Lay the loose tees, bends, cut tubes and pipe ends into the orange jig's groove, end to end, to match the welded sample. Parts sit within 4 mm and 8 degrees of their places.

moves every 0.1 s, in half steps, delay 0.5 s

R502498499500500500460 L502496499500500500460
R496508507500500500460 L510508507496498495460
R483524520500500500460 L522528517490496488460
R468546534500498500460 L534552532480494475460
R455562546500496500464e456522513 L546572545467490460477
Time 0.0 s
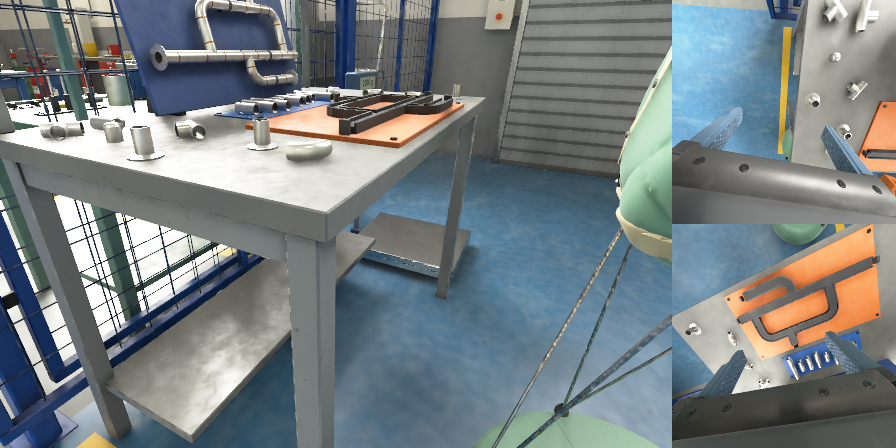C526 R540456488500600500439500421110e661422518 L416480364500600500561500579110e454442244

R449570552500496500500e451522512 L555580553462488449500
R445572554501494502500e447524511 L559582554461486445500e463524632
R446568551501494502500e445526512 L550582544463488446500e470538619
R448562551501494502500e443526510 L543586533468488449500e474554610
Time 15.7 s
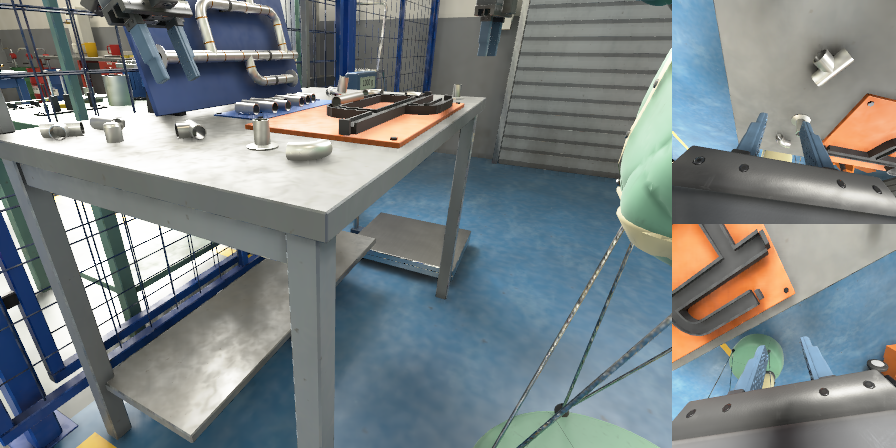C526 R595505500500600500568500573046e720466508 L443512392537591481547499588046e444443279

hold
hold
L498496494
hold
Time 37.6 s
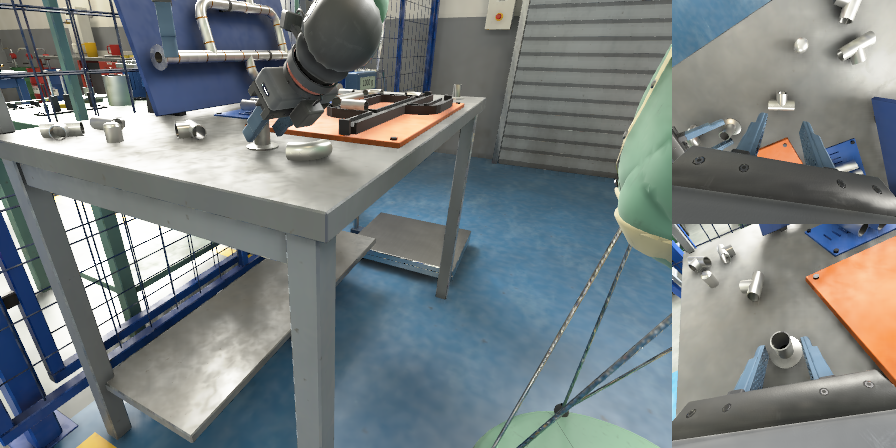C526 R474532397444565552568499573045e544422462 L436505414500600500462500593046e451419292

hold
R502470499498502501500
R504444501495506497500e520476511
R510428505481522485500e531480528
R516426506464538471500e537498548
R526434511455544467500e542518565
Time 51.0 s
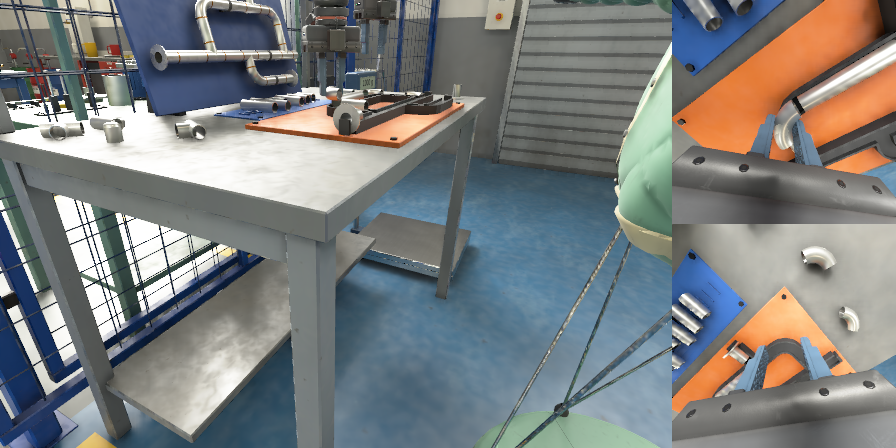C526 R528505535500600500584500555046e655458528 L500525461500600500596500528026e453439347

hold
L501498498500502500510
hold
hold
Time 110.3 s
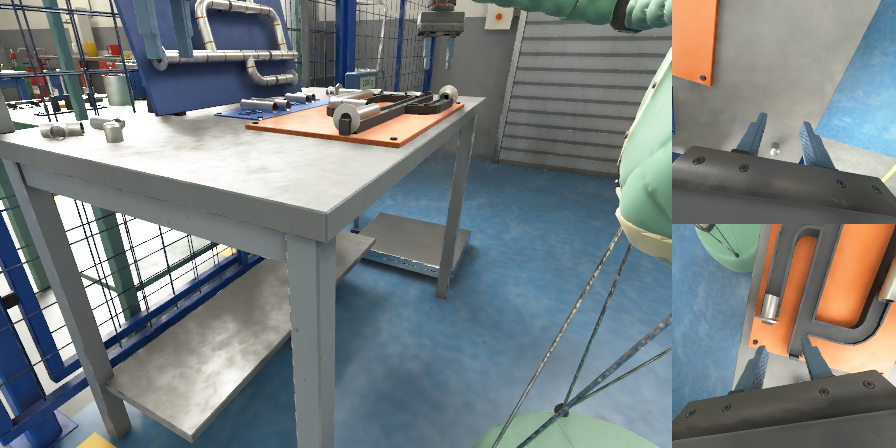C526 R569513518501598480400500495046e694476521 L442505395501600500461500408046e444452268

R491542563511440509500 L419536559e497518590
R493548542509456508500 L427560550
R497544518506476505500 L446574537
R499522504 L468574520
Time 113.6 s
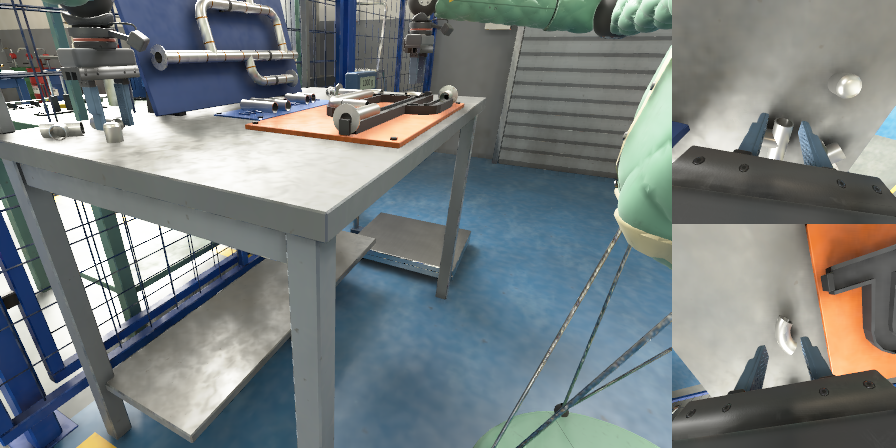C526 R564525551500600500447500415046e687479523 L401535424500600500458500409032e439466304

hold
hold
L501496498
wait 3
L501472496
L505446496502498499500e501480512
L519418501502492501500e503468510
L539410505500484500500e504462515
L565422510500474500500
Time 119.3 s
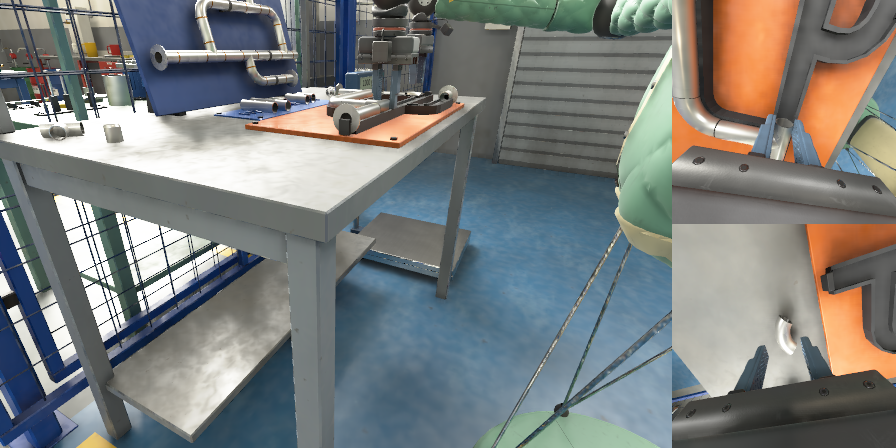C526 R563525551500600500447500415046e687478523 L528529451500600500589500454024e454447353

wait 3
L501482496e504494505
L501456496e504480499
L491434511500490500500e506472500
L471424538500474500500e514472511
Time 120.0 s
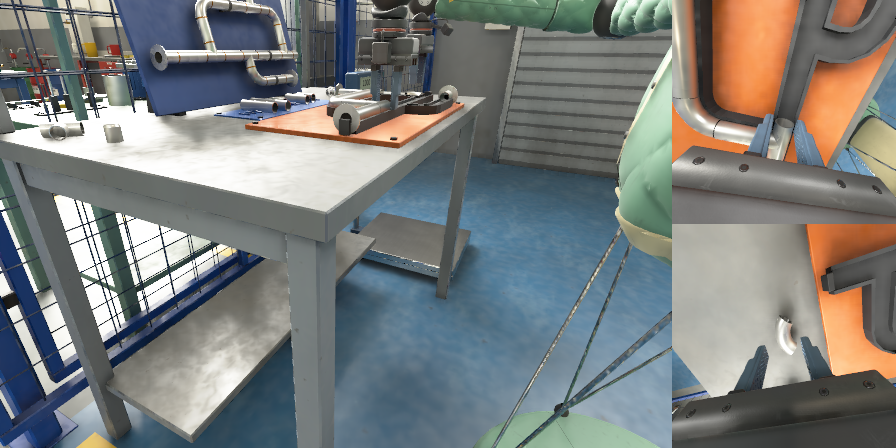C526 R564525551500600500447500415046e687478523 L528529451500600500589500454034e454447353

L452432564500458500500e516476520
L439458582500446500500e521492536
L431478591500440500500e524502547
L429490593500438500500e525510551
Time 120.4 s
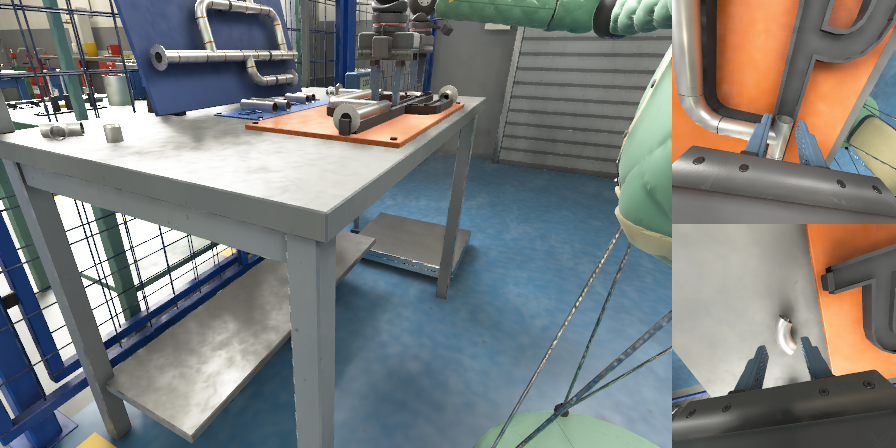C526 R563525551500600500447500415046e687478523 L528526451500600500589500454034e454444352

L429494593501438502500e529514556
L429496593501438502500e535514563
L429498593502438501500e538518566
L429498593502438501500e542524571
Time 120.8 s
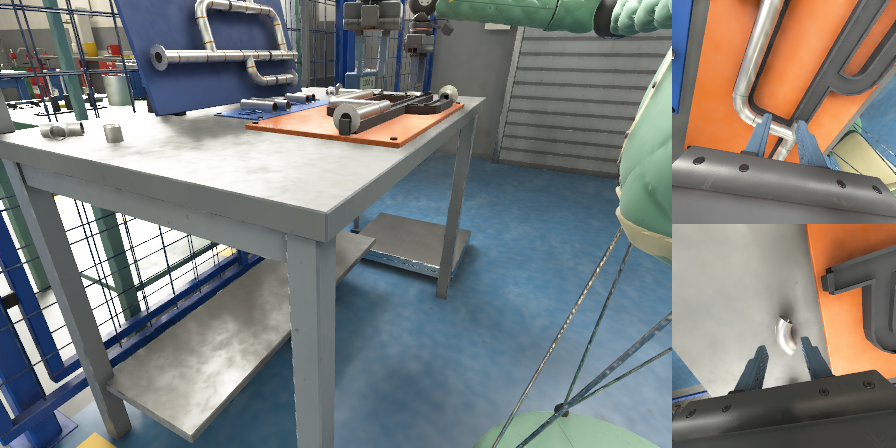C526 R564525551500600500447500415046e687478523 L519513463500600500598500480034e457438355

L429500593502438501500e547528576
L427504594501436502500e556534584
L429518593501436502500e563544588
L435536585502440501500e564558590
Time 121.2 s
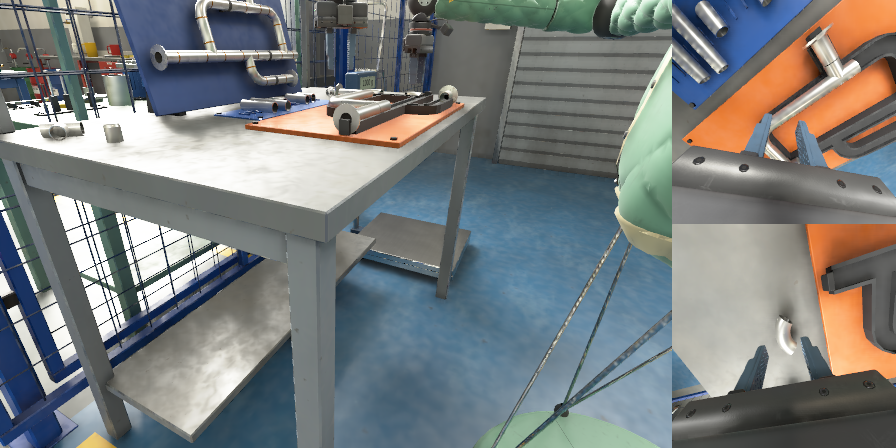C526 R563525551500600500447500415046e687478523 L503512483500600499597500526034e462439365

L447548569502450501500
L466556541502468501500
L486544517503486503500
L494524502
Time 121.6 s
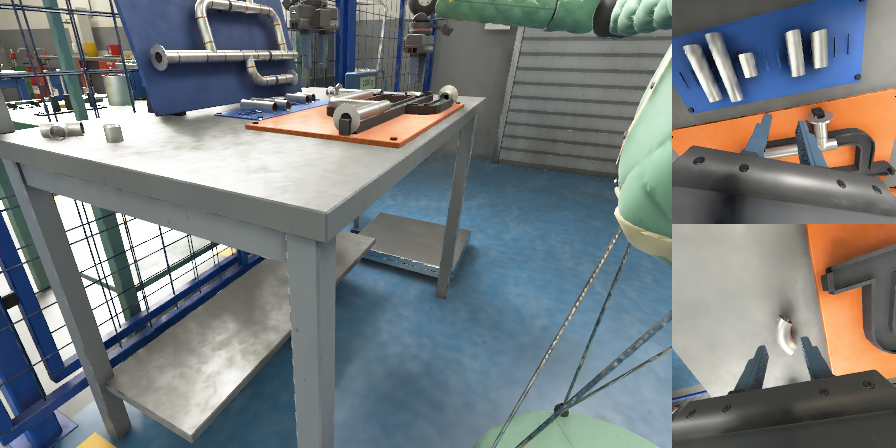C526 R564525551500600500447500415046e687478523 L486513506501600499572500570034e473444382

L501502498501500502500
hold
hold
L501512498
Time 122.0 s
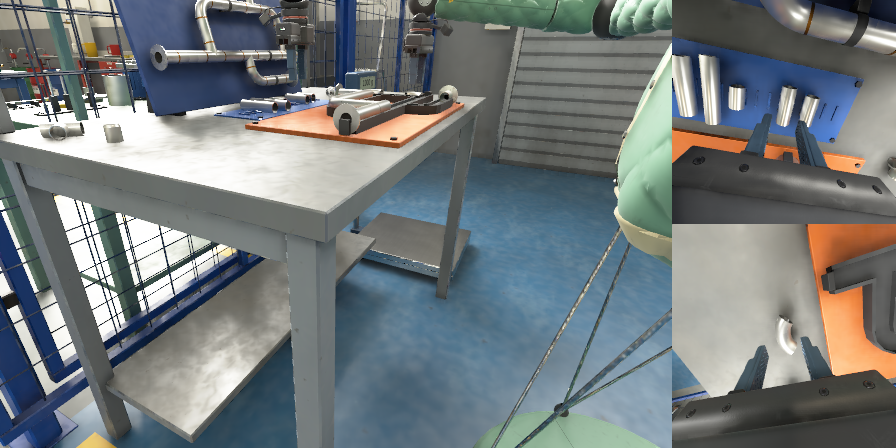C526 R563525551500600500447500415046e687478523 L476522518501600499548500588034e479451391

L501526496500498500500
L501534496e516532520
L501532498
L501522498
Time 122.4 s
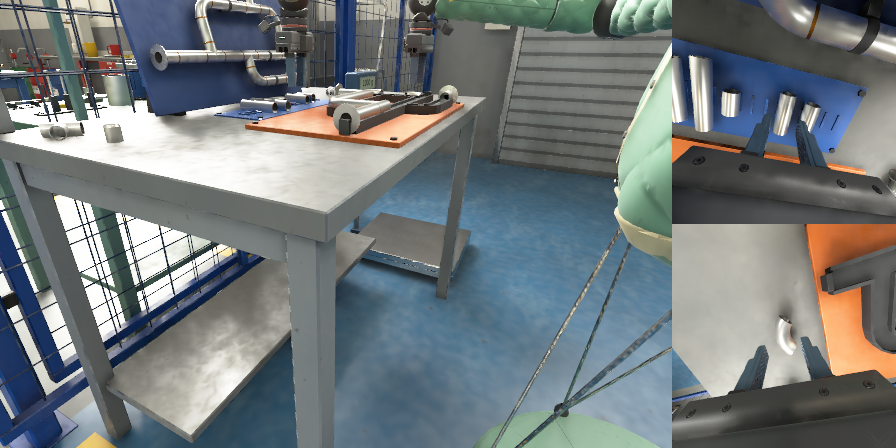C526 R564525550500600500447500415046e687478523 L476525519500600500546500589034e480453392

L501514496
L501504496
hold
hold
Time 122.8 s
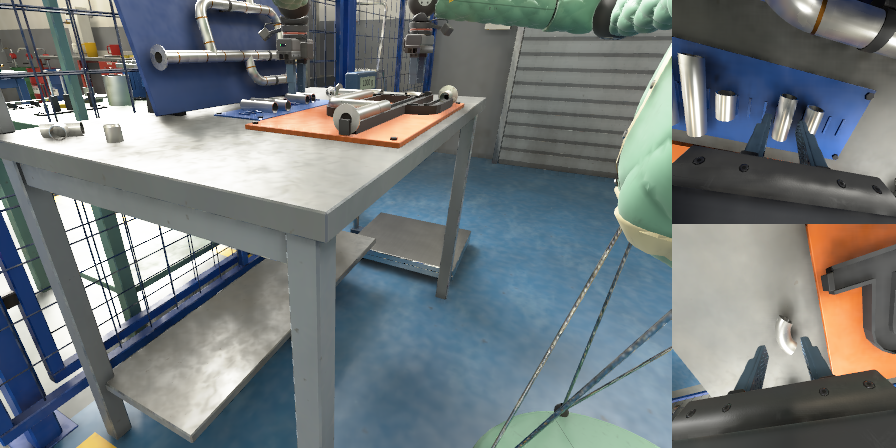C526 R563525551500600500447500415046e687478523 L476530519500600500546500589034e479456392

L499496498500500500466
hold
hold
hold
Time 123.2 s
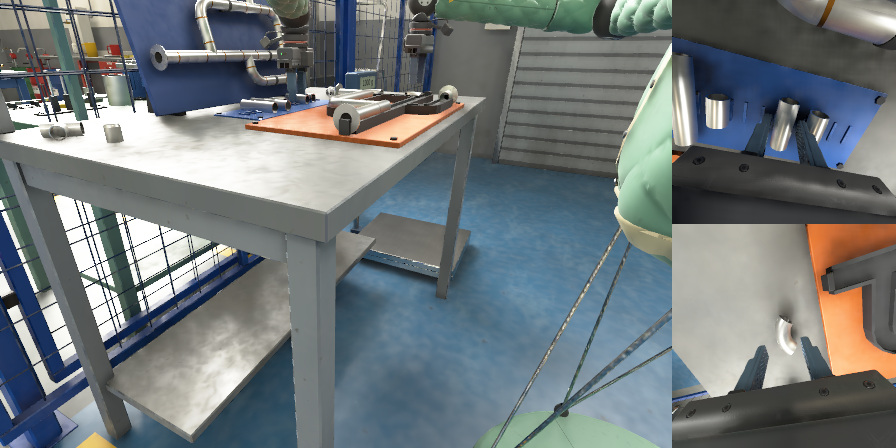C526 R564525551500600500447500415046e687478523 L476534519500600500546500589034e479457392

hold
hold
hold
hold
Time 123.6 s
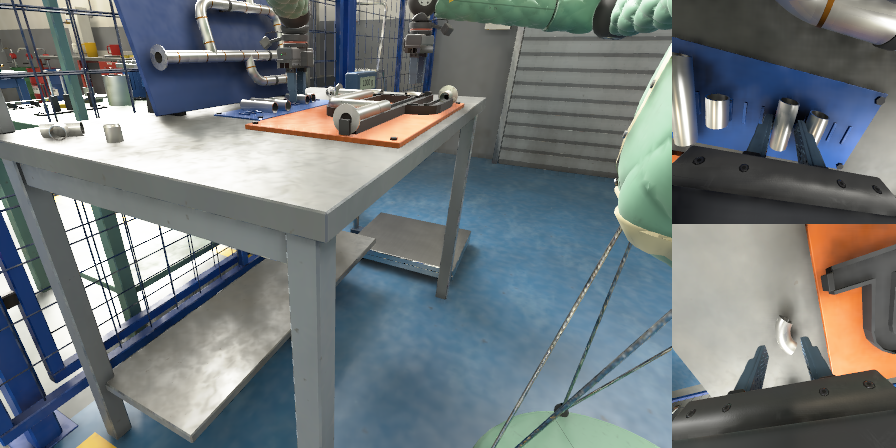C526 R564525551500600500447500415046e687478523 L476534519500600499546500589025e480458393

hold
hold
L503496495
hold
L501496496
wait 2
L499470496
L502442493502502499500
L514416483502514499500e506468500
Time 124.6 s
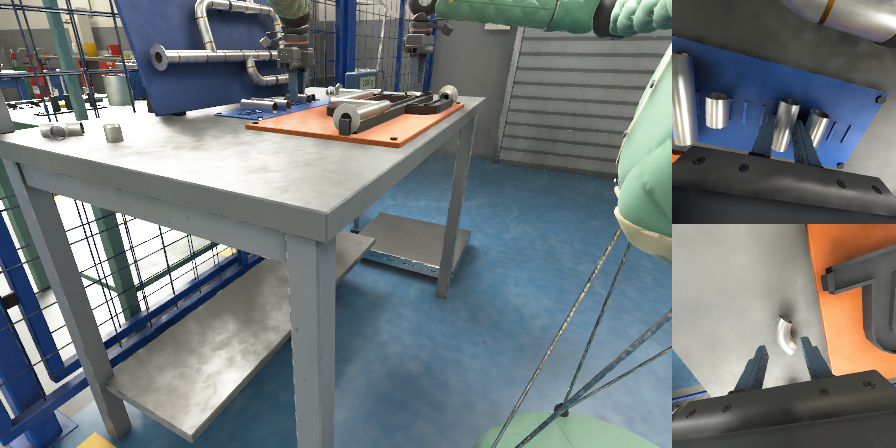C526 R564525551500600500447500415046e687478523 L476534519500600499546500589024e479457392

L528408467500530500500e499456488
L549420446500546500500e483458472
L566444427500558500500e469470459
L575470416499564498500e464486456
L579484413498566499500e469490459
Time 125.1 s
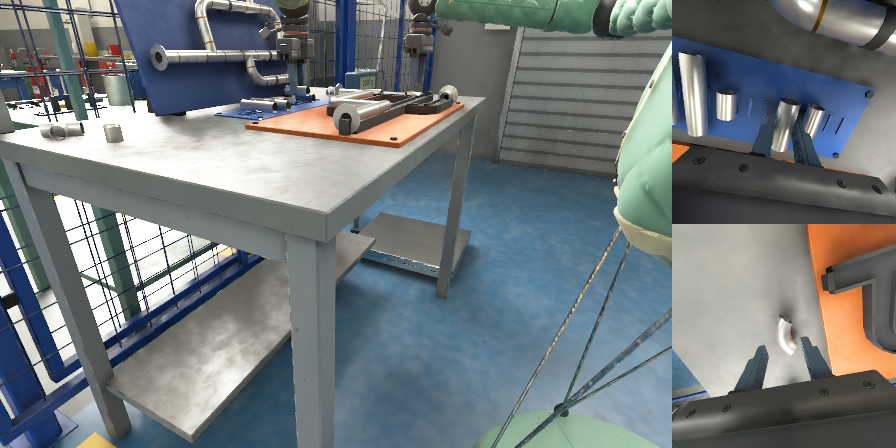C526 R563525551500600500447500415046e687478523 L477527518500600500547500588024e479455391

L581494412498566499500e473498466
L583496413498566499500e473506466
L581496414499564498500e477508471
L584500411500566500500e480506475
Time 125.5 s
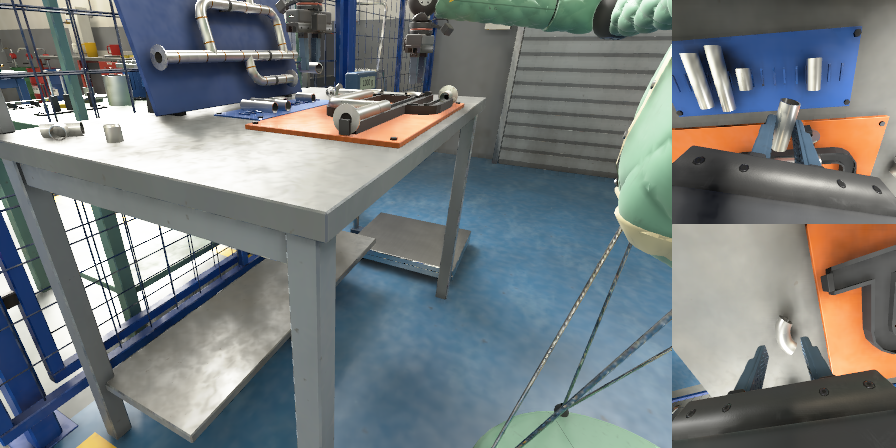C526 R564525551500600500447500415046e687478523 L488513507499600501575500566024e473443382

L583500411500566500500e483508478
L583502411498564499500e485512484
L579512413498564499500e486518487
L577522419499560498500e490522495
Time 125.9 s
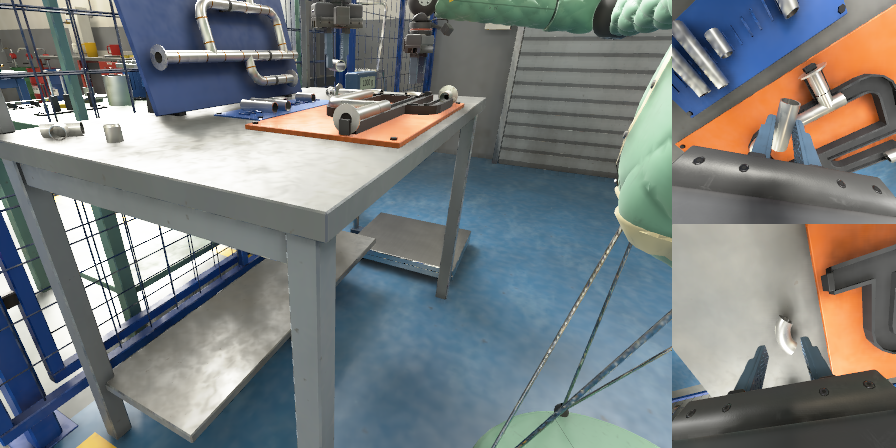C526 R564525551500600500447500415046e687478523 L507512487500600500598500519024e465439368

L559534437499542498500
L536538460498522499500
L517526480
L507508494500502500500
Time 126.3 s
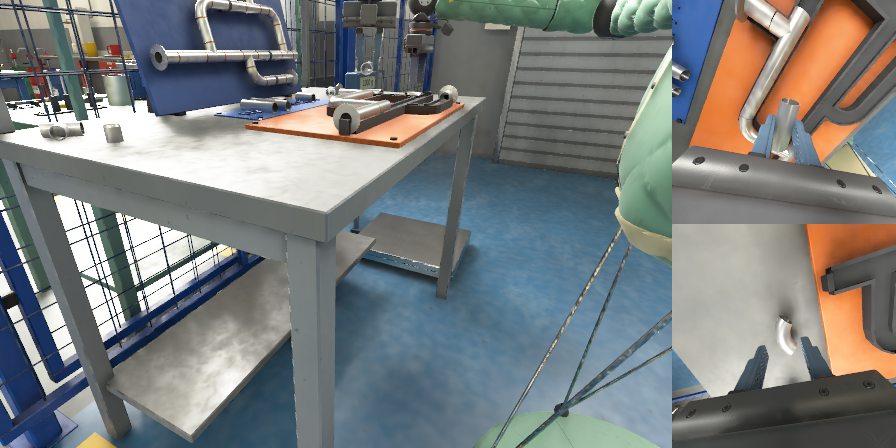C526 R564525551500600500447500415046e687478523 L522512472500600500598500479024e461438363

L501498498
hold
L501498496
L501512498
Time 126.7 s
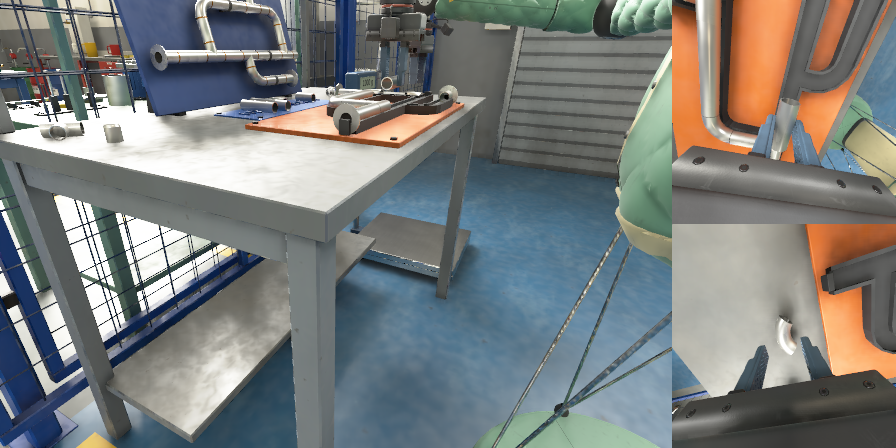C526 R564525551500600500447500415046e687478523 L533520461500600500589500454024e459441361

L499526498
L496532495
L495530489
L497524488
L498516492e502512508
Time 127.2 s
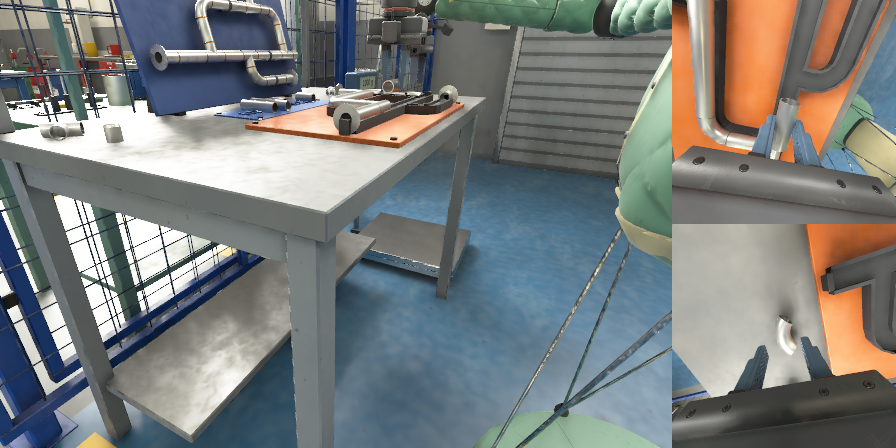C526 R564525551500600500447500415046e687478523 L533520461500600500589500454024e459442361

L499508496
hold
hold
hold
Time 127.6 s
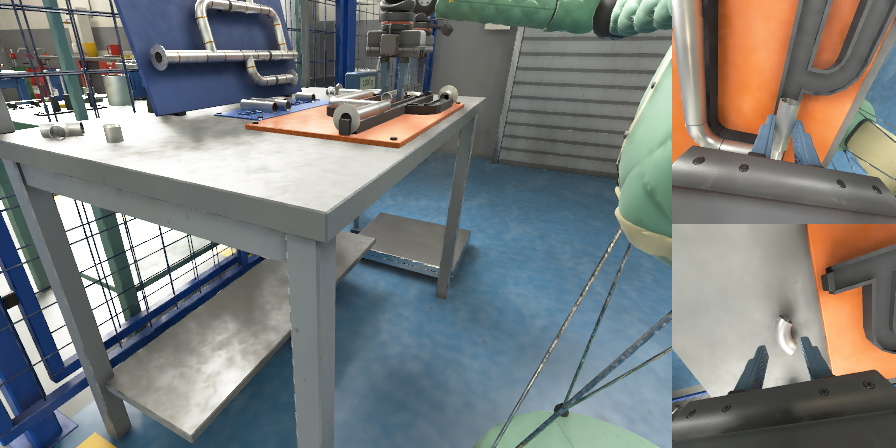C526 R563525551500600500447500415046e687478523 L533528460500600500589500454024e458447361

hold
L501498498500500500510
hold
hold
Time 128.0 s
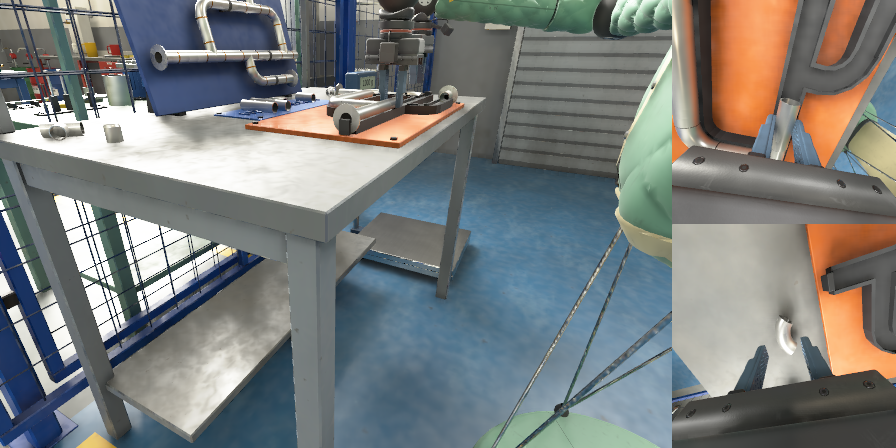C526 R564525551500600500447500415046e687478523 L533530460500600500589500454024e458447361

hold
L499492498
L499472498
L496448499500498500500
L474428505500484500500
L448424513500468500500e499468484
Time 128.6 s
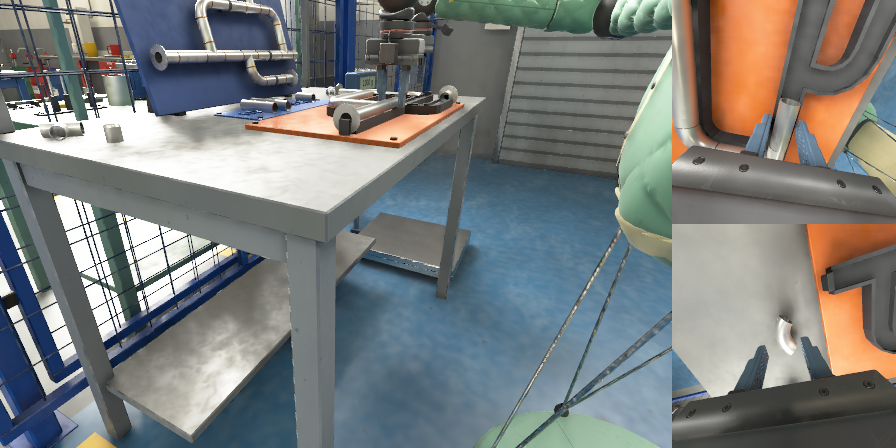C526 R563525551500600500447500415046e687479523 L533530460500600500589500454034e458447361

L419440522500452500500e496474480
L402464527500442500500e492490481
L394484531500438500500e492502486
L389492532500436500500e493506492
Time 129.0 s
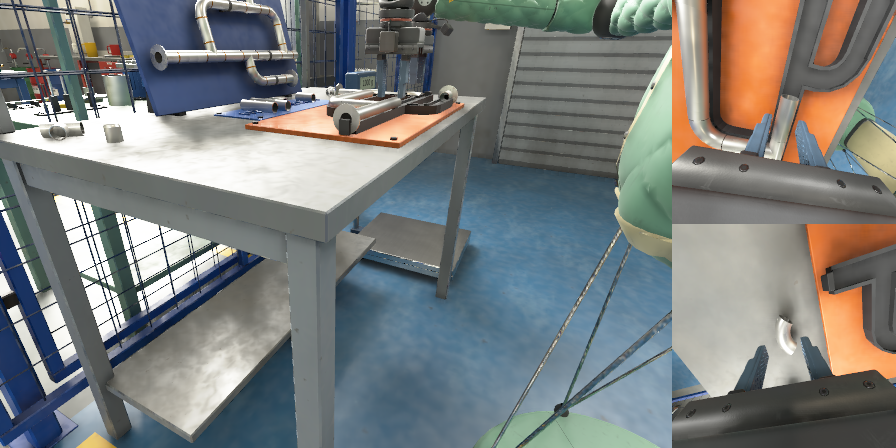C526 R563525551500600500447500415046e687478523 L532523460500600500589500455034e458444360

L391496532501438502500e494512495
R501496498 L390496530501436502500e499510502
L394498529501436502500e502508508
L392498531501436502500e504510513
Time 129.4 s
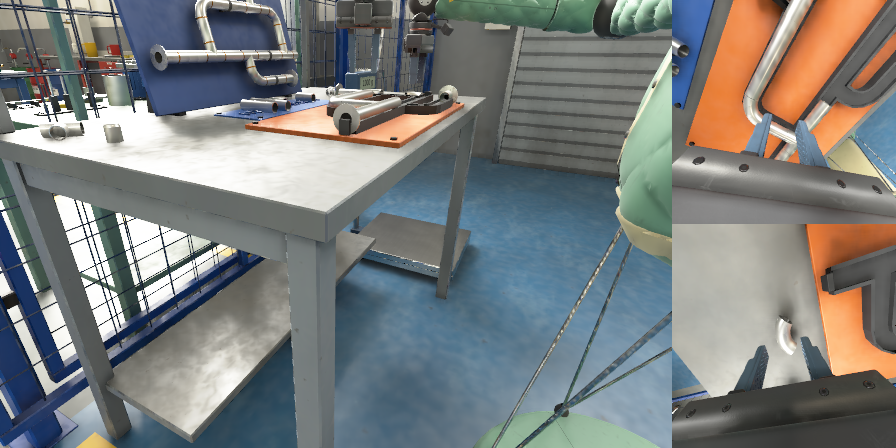C526 R563525551500600500447500415046e687478523 L511512466501600500600499496034e456438353

L389502532502436501500e504520520
L392510531502438499500e505524526
L400526529500440500500
L410542526501444502500
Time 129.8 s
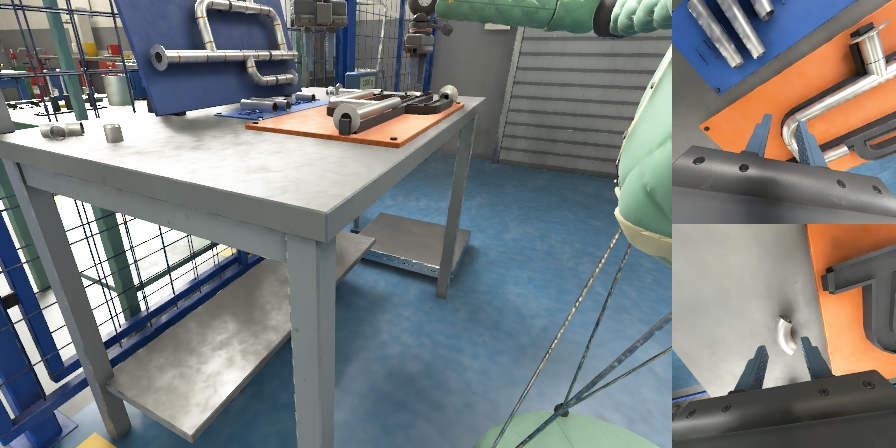C526 R564525551500600500447500415046e687478523 L491512471501600499593500536034e455438351

L438554516501460502500
L469550507501478502500
L490530501
hold
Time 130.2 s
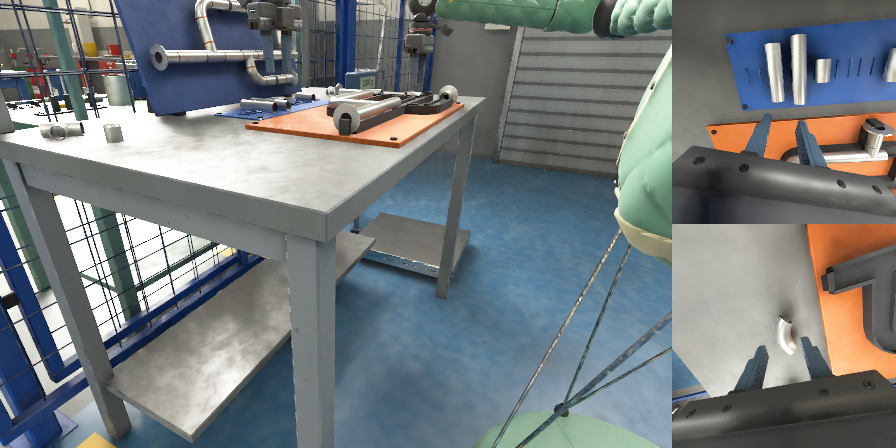C526 R563525551500600500447500415046e687478523 L465515479501600500563500577034e456441353

hold
L503510497e508512519
L506526498
L506534498
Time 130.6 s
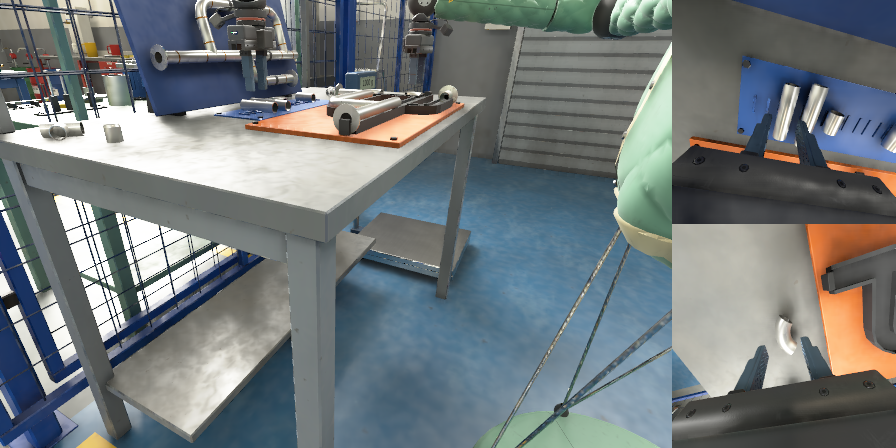C526 R563525551500600500447500415046e687478523 L456525481500600499546500589034e455447356

L503534497
L501524498
L501514498
L501504498
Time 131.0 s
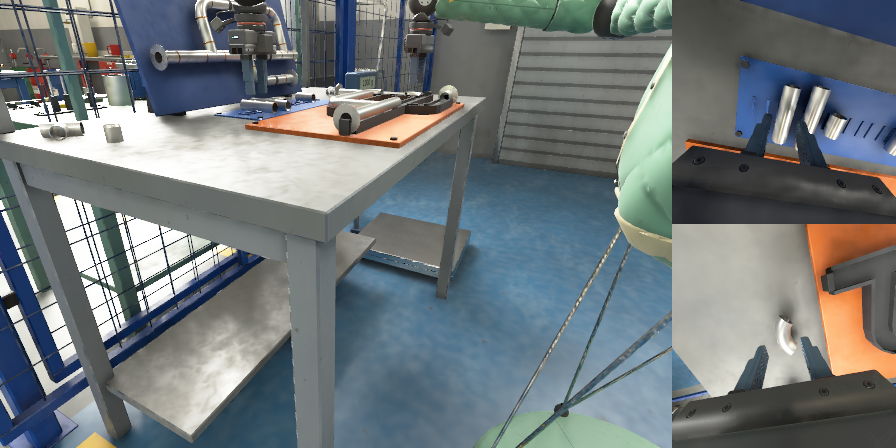C526 R564525551500600500447500415046e687478523 L456528481500600500547500589034e455447356

hold
L501498498500498500466
hold
hold
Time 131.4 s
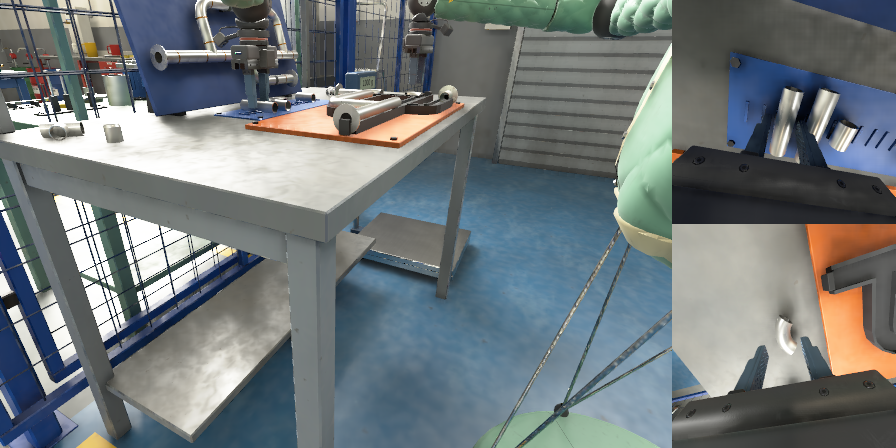C526 R563525551500600500447500415046e687478523 L457533481500600500547500588034e455450356

hold
hold
hold
L499470498
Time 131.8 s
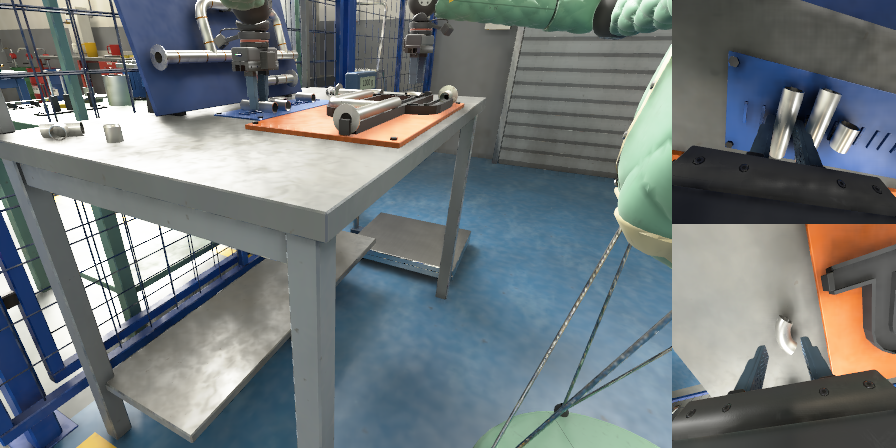C526 R564525551500600500447500415046e687478523 L457534481500600500546500589025e455451357

L503442497502502499500e507484510
L520414496502510499500e510466507
L543404496500522500500e515460510
L574422497500534500500e518470518
L599446498500544500500
L614472498500550500500
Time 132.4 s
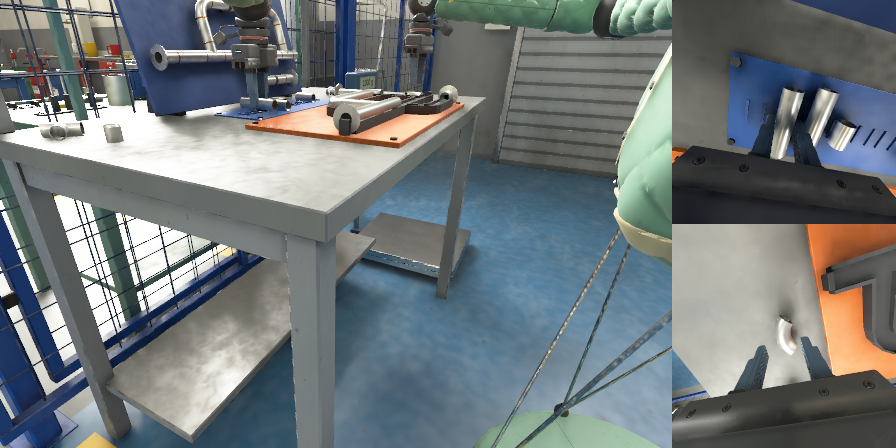C526 R563525551500600500447500415046e687478523 L457531481500600500546500589024e455450357

L616484497500550500500e519502536
L618494497500550500500e522504539
L617494495500550500500e523506543
L619498494499550498500e524512545
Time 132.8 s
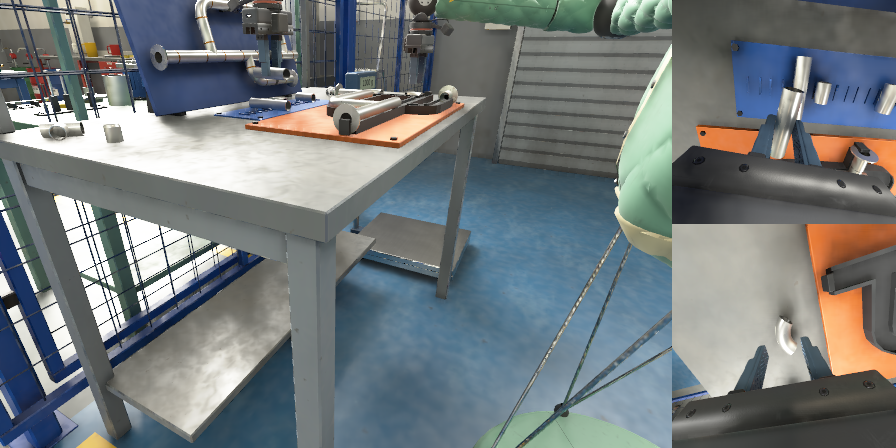C526 R564525551500600500447500415046e687478523 L468515481500600500562500579024e457441355

L620496496499550498500e530508552
L618498497500550500500
L618496499500550500500
L616496497499550498500e535514554
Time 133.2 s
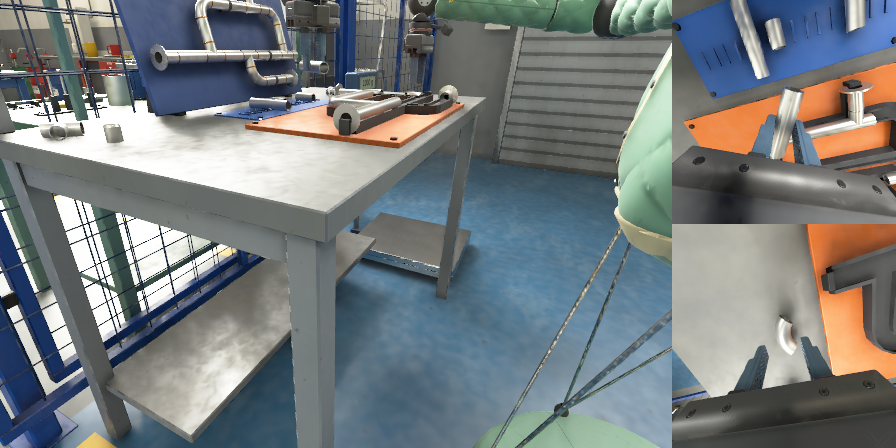C526 R563525551500600500447500415046e687478523 L493512482499600500586500551024e460438360

L620496496499550498500e540514559
L620496496500550500500e542514559
L620502496500550500500e545518560
L618510497502548499500e549520563
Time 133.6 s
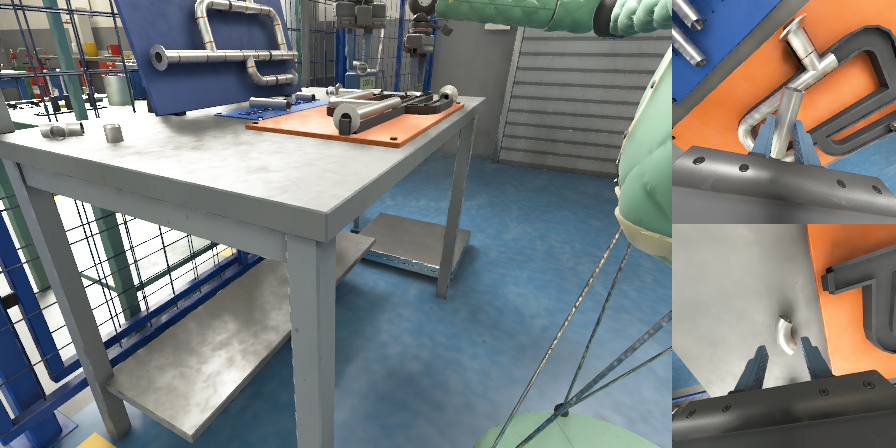C526 R564525551500600500447500415046e687478523 L518512483499600500599501516024e464437367

L612520497502544499500e549524561
L580530495500530500500
L549536496500514500500
L522526498
